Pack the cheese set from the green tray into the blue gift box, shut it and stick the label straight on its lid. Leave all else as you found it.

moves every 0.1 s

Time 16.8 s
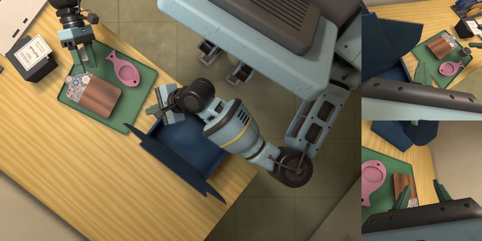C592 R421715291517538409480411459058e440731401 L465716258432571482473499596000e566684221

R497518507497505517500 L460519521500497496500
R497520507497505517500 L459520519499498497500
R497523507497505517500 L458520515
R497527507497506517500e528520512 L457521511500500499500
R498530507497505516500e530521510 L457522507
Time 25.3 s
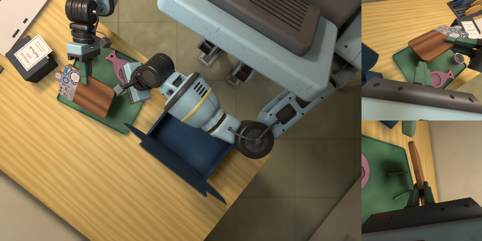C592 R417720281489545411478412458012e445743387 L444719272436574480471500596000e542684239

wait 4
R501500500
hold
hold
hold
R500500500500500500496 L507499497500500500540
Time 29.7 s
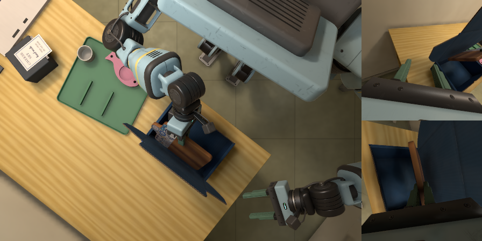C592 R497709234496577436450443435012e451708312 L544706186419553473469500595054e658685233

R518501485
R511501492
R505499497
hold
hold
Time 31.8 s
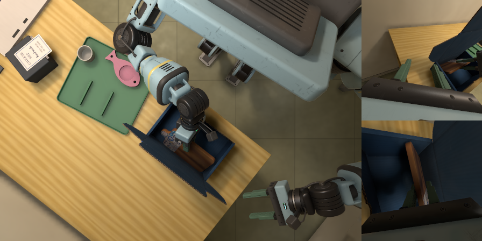C592 R499735228495577437449444435032e454721316 L544706186419553473469500595054e658685233

R500500500500500500540
R500500500500500500540
R500500500500500500532
hold
hold
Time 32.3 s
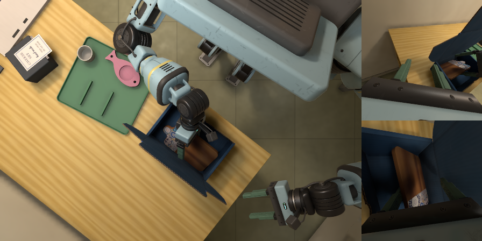C592 R499735228495577437449444435092e454721316 L544706186419553473469500595054e658685233

hold
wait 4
R500501501501500500500
R499503501503501500500
R499507502507502500500
R499510503510503500500
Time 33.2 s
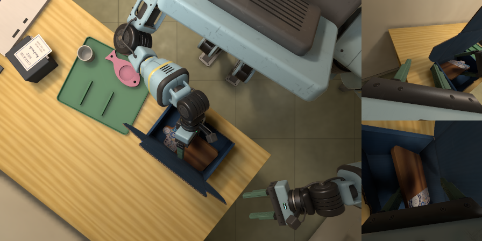C592 R499737229494581441448447433092e455720315 L544706186419553473469500595054e658685233

R499511503511504500500
R499512504512504500500
R499512504513504500500
R499513503513504501500e508491490
R500513503512503501500e505487490
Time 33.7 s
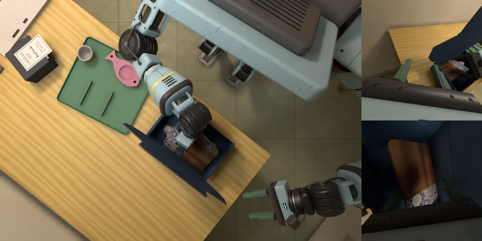C592 R499743231491592462443464426093e460717309 L544706186419553473469500595054e658685233

R500513503512503501500e507489490
R500512503511502501500
R500510502509502501500
R501509502508501500500
R501507503507501500500
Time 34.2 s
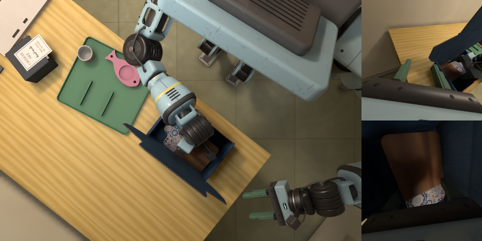C592 R499750232488597481440478423092e464714305 L544706186419553473469500595054e658685233

R502504503504501500500
R502501502e499494498
R502500502501500500500e496492499
Re496493499
hold
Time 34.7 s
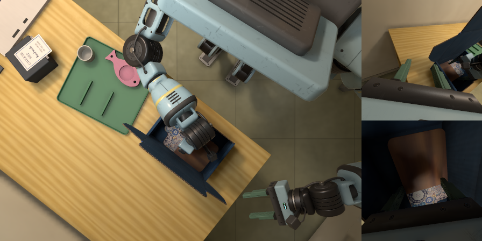C592 R500750233489598485440481422092e464711304 L544706186419553473469500595054e658685233

hold
hold
R500494500
R500488500
R500478500
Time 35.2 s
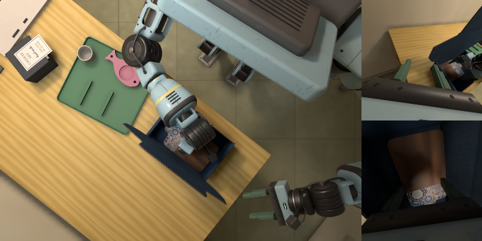C592 R500748233488598485440481422092e464710303 L544706186419553473469500595054e658685233

R500469501e494473496
R500462501e491461495
R499461501e491458497
R495466505499500499500e488466502
R489471510498500497500e480472510
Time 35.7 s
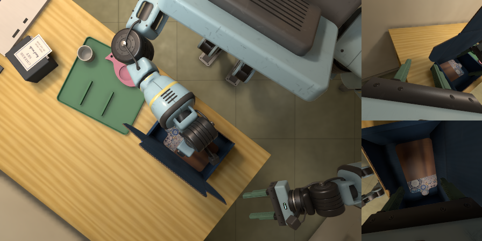C592 R499729234489598484440480423092e459692302 L544706186419553473469500595054e658685233

R480482519498501494500e469485521
R472490526497501492494e461498531
R466497530496502491500
R464501534496502490494
R463501535496501490500
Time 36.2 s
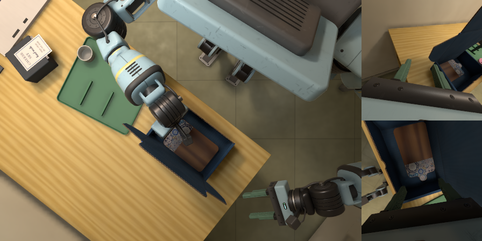C592 R484724249502597478435484425082e439691320 L544706186419553473469500595054e658685233

R463502534495501490494
R463504533495502490500
R464505533496502490494
R465507531496502491500
R466509530496501491494
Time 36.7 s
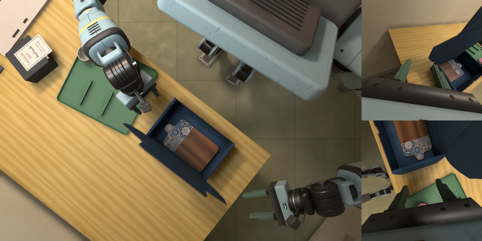C592 R464726267519593468430490429070e424699351 L544706186419553473469500595054e658685233

R466512529496501491500
R466514527496502491494
R467515525496502491500
R469516524497501492494
R471517523497501493500
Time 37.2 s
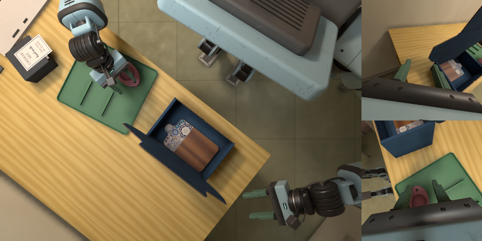C592 R446733282533586460427496431052e422704378 L544706186419553473469500595054e658685233

R474515521497501493494
R481510515498501495500
R488507509498501497494
R495503504
R498501501500500500494
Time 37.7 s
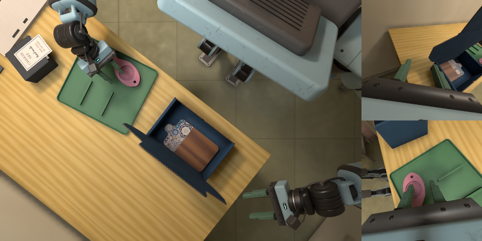C592 R437738289539581456426499433040e424704389 L544706186419553473469500595054e658685233

R500500500
R500500499500500500496
R501500500500500500540
R502502502500500500540
R503504504500500500540
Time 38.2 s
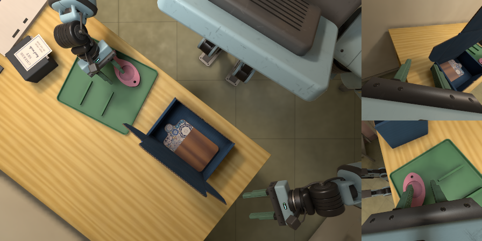C592 R437739289539581456426499432052e424704389 L544706186419553473469500595054e658685233

R506508508500501500536
R508511511
R508514511
R507517508
R506518503
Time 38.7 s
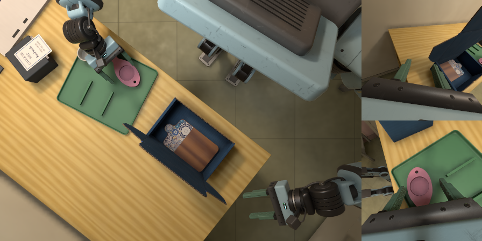C592 R441745294539581456426499433088e425704394 L544706186419553473469500595054e658685233

R504517500
R502513499e500501499
R501508499
R500503499
hold
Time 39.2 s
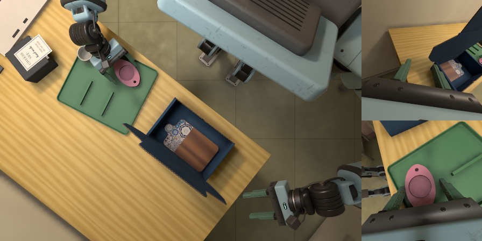C592 R442751294539581456426499433088e425705394 L544706186419553473469500595054e658685233

hold
R500500500500500500496
hold
R500500500500500500496
R500500500500500500496
hold
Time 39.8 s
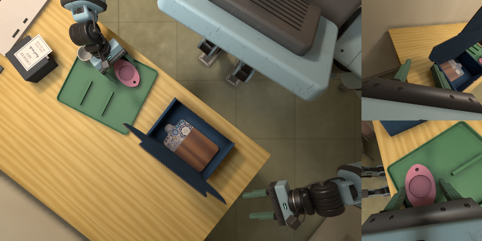C592 R442751294539581456426499433081e426705394 L544706186419553473469500595054e658685233

R500500500500500500496
R500500500500500500496
R500500500500500500496
R500500500500500500496
R500500500500500500496
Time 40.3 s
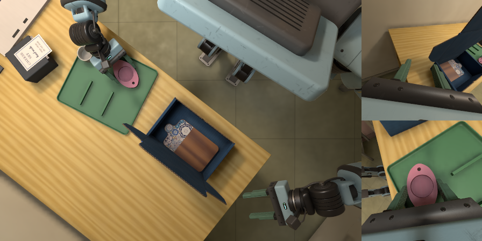C592 R442751294539581456426499433072e426705394 L544706186419553473469500595054e658685233

hold
R500500500500500500496
R500500500500500500505
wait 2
R500495500
R500490500
R500482499
R502475497
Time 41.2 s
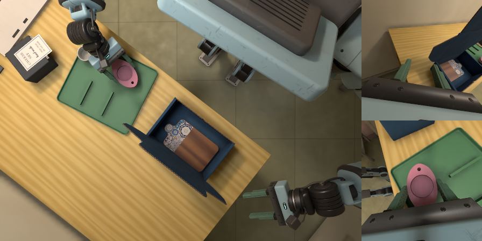C592 R442745293539581456425499433072e425704394 L544706186419553473469500595054e658685233

R507471491500499500500
R513472483500498499500
R519475474500497500500
R523478468500496500500
R527481466500495500500
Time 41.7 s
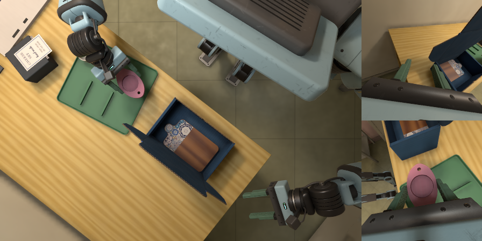C592 R451732281541581458429500429072e423705381 L544706186419553473469500595054e658685233

R528483466500496500500
R531485466500496500500e501499456
R533488466499497500500e503497456
R535492467499497500500
R537495468500497500500
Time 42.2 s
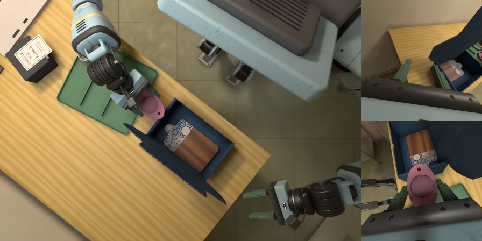C592 R469725262544581461435500424072e424705356 L544706186419553473469500595054e658685233

R540496468500498500500
R541499469499498500500
R541500469499498500500
R541500469500498500500
R538504471500498500500
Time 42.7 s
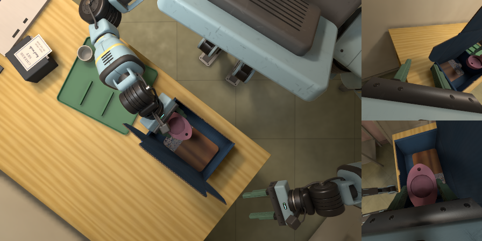C592 R492725245546581463438500422072e433705332 L544706186419553473469500595054e658685233

R533510475
R526516481499499500500
R519521486
R511518491
R506512495
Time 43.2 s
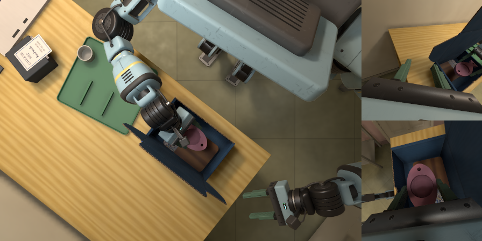C592 R503734236546581463439499421072e442709322 L544706186419553473469500595054e658685233

R503505498
hold
hold
R497506500500499500500
R495513499500497500500
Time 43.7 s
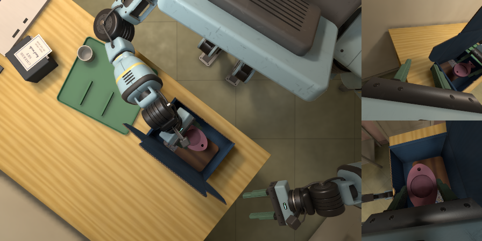C592 R503737236547581464440499420072e442710321 L544706186419553473469500595054e658685233

R496522499
R498526500
R499523500
R500517500
R500510500
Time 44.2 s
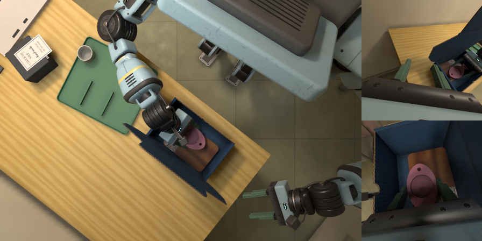C592 R502748236547581464441499419072e443716323 L544706186419553473469500595054e658685233

R500506500500500500512
hold
hold
hold
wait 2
R500493500
